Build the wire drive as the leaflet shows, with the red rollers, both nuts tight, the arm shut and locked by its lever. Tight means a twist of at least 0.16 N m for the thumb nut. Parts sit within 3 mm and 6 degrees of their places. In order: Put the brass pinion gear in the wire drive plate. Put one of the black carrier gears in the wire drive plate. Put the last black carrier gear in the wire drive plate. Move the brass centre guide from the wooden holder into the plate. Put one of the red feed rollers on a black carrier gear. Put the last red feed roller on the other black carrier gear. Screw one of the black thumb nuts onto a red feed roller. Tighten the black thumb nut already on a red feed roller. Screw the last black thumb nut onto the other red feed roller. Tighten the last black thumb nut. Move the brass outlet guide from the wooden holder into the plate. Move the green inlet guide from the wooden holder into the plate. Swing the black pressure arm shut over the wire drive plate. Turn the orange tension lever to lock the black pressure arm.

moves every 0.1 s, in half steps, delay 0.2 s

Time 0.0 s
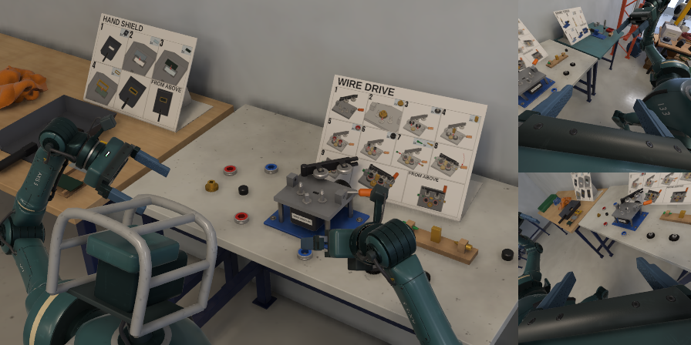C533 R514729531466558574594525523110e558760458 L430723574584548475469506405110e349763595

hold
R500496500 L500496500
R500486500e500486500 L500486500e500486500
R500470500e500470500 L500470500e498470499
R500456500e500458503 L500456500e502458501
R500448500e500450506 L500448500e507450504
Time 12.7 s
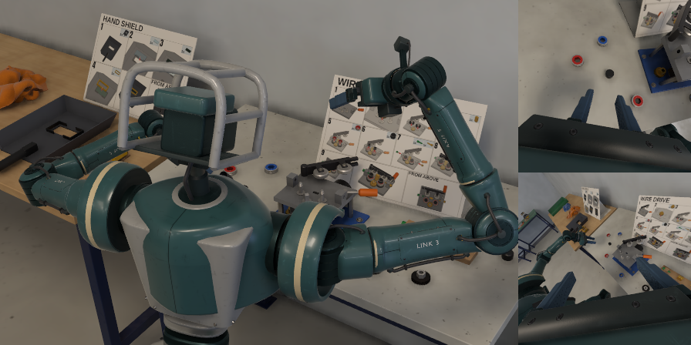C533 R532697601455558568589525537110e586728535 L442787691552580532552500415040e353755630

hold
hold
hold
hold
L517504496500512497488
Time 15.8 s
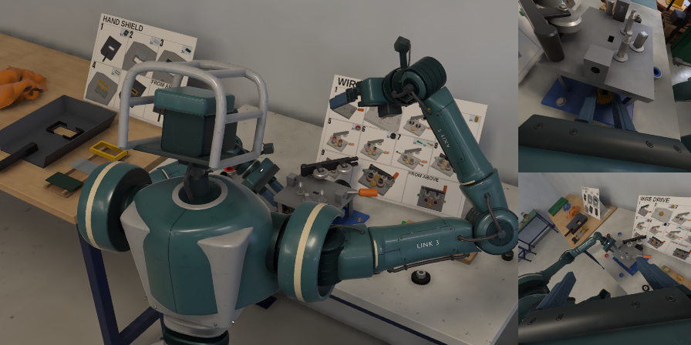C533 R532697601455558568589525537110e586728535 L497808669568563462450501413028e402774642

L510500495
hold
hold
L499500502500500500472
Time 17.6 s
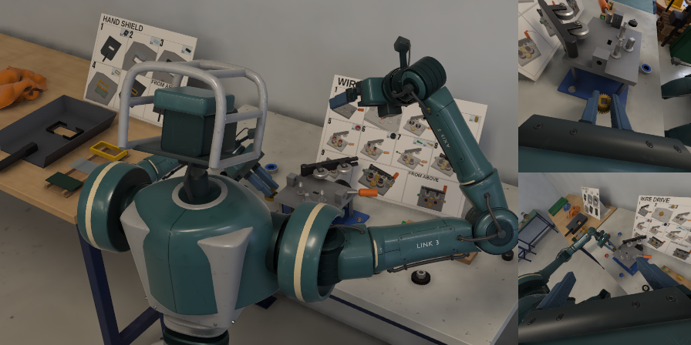C533 R532697601455558568589525537110e586728535 L486796676568563462450501413021e394769644

L513422442500478500500
L530428423500466500500
L551442417498456499500e475504492
L576466428498452499500
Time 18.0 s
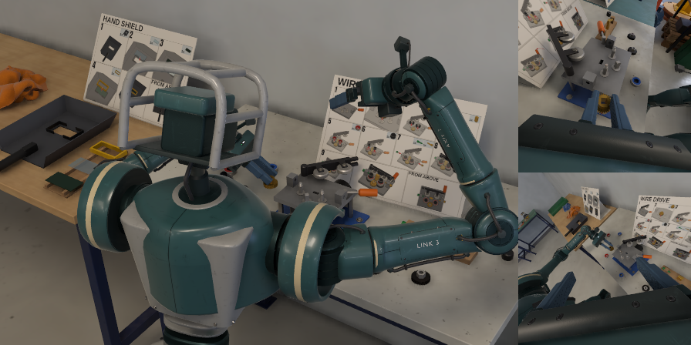C533 R532697601455558568589525537110e586728535 L489781666572564473464501407021e386766644

L589482447498456499500
L580498469500466497500
L559510485500476497500
L531516495
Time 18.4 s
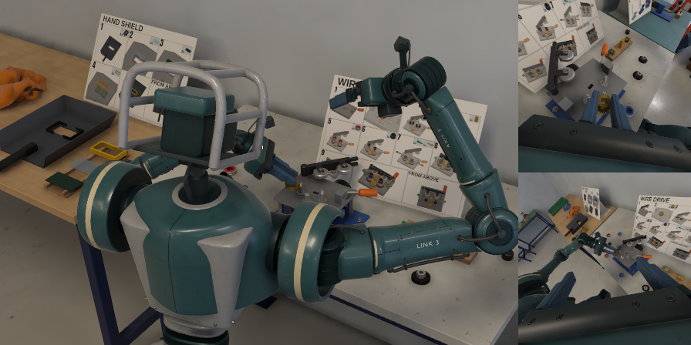C533 R532697601455558568589525537110e586728535 L503777655577564494491501400021e390767644

L511514499500496500500
hold
hold
hold
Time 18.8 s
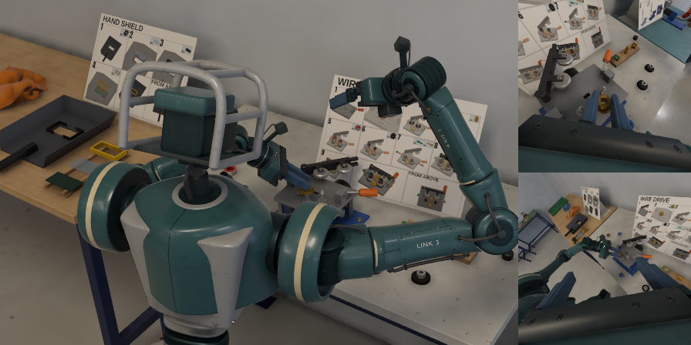C533 R532697601456558568589525537110e586728535 L509780654578563501499502400021e396770644

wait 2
L500508503499498502500
L499516504497496500500
L500518503
L502514501
L500516500
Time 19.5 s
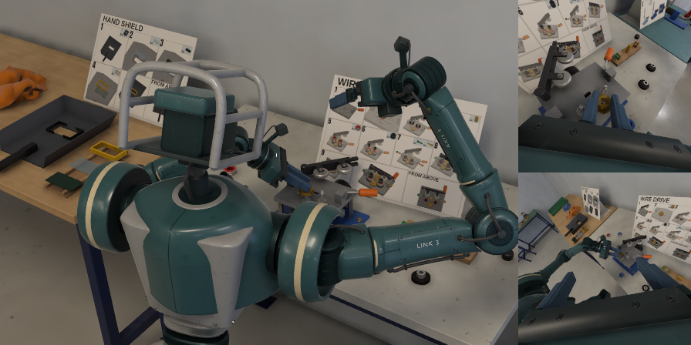C533 R532697601455558568589525537110e586728535 L509782655577563501501501400021e396770643

L500520500
L498518499
L500514500
L500510500
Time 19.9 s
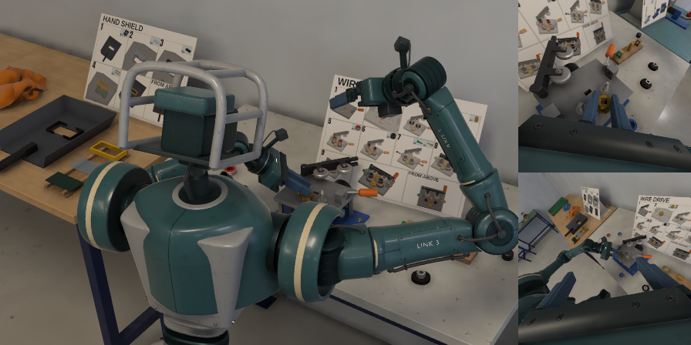C533 R532697601455558568589525537110e586728535 L509786655577563501501501400021e395772642

L500508500
hold
hold
hold
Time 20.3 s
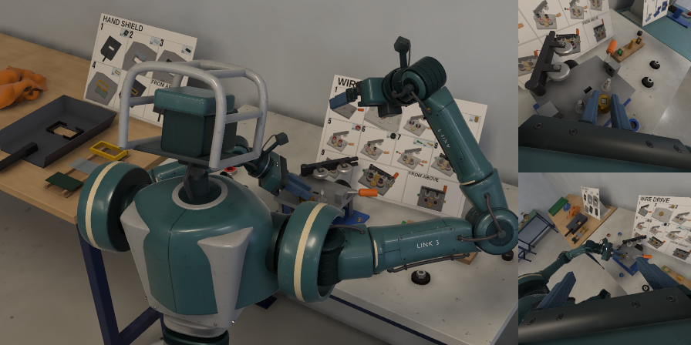C533 R532697601455558568589525537110e586728535 L509788655578563501501501400021e395773642

L498502499499500502510
L498502499499500502508
hold
hold
hold
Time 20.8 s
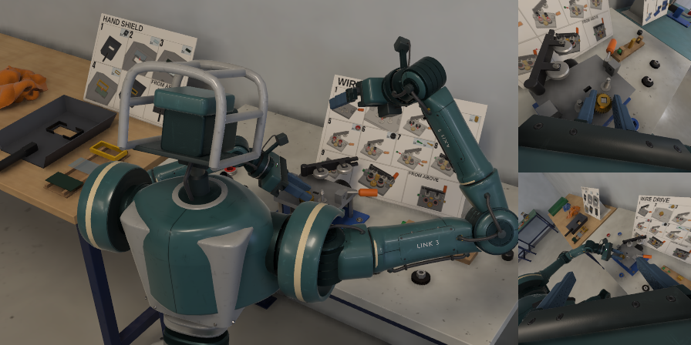C533 R532697601456558568589525537110e586728535 L509788655577564501501500400029e395773642

hold
L503482500
L508464494502500501507
L526454470502498504500
L546462445501494508500
L565484426498492511500
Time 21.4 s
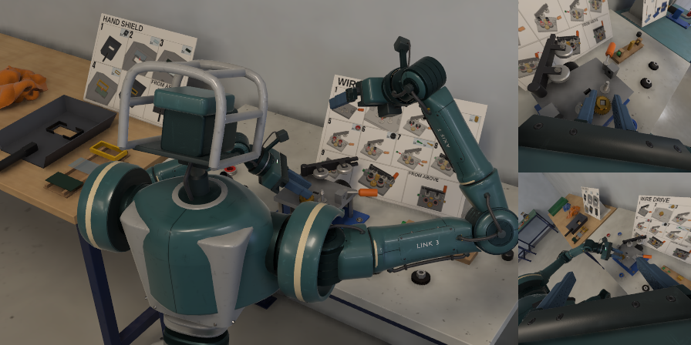C533 R532697601456558568589525537110e586728535 L510785655577564501501500400029e396772643

L573508417499492513500
L575528414499492513500
L572540414499492513500
L568552419498492511500
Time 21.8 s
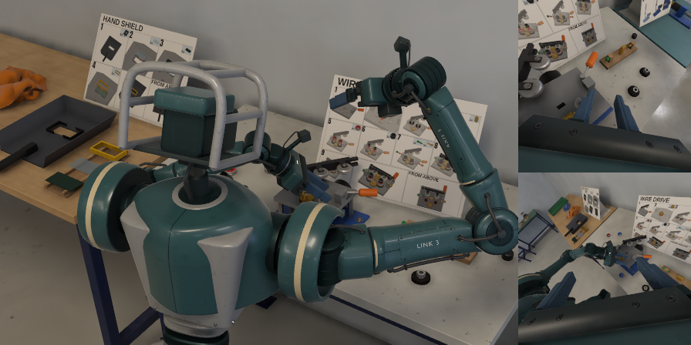C533 R532697601456559568589525537110e586728535 L524782639571570505507501400036e417771643

L566560422498494511500
L558566431498494509500
L550566440498494509500
L537558455499496507500
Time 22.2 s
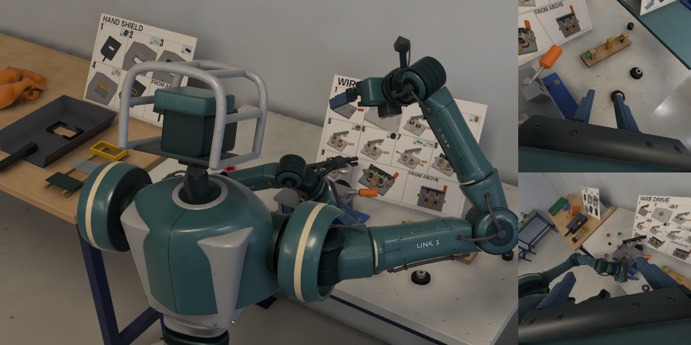C533 R532697601456559568589525537110e586728535 L538793622564576508512500401036e435774635

L526546470
L512532486
L502520494500498500500
hold
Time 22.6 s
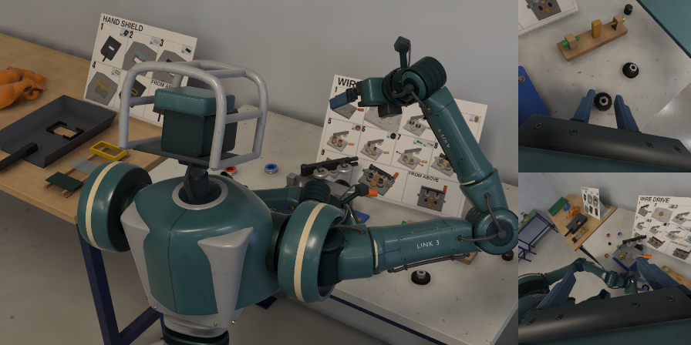C533 R532697601456558568589525537110e586728535 L545803615561579509514500401036e441776630

L500504500
hold
hold
hold
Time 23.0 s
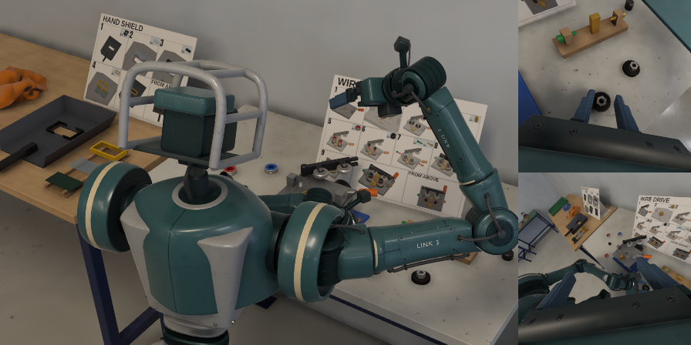C533 R532697601455558568589525537110e586728535 L546806614561579510515500401036e441777628

L500516503
L502532504
L502532504
L502520501
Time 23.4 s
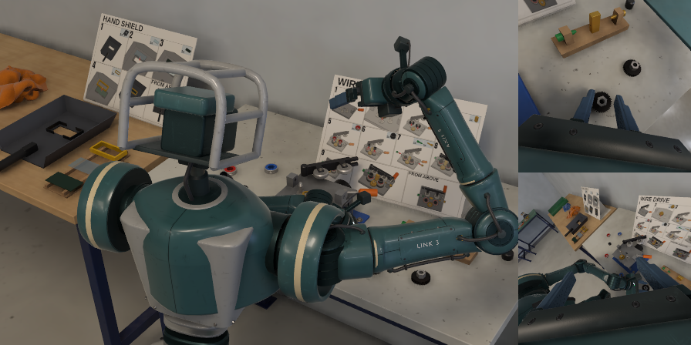C533 R532697601455558568589525537110e586728535 L546809614561579510515500401036e440779628

L500510500
hold
hold
L500500500500500500464
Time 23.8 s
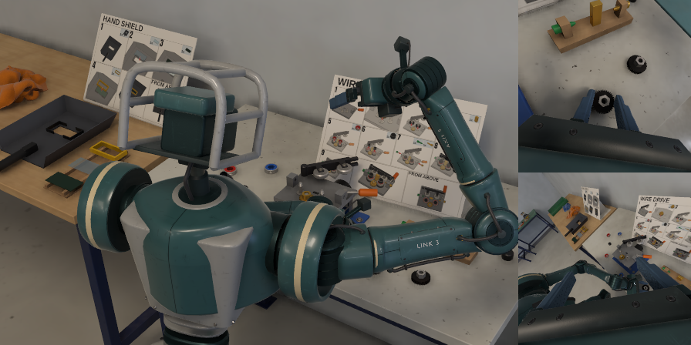C533 R532697601456558568589525537110e586728535 L546812615561579510515500401036e440780627

hold
hold
hold
hold
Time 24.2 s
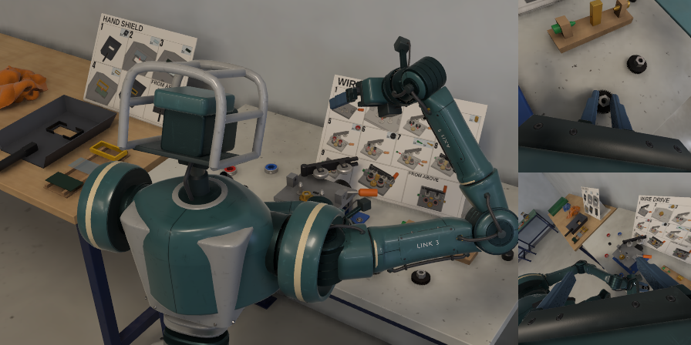C533 R532697601455558568589525537110e586728535 L546812615561579510515500401018e440780627

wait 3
L499482502
L496460505
L490430515500498500500
L479414530500496500500
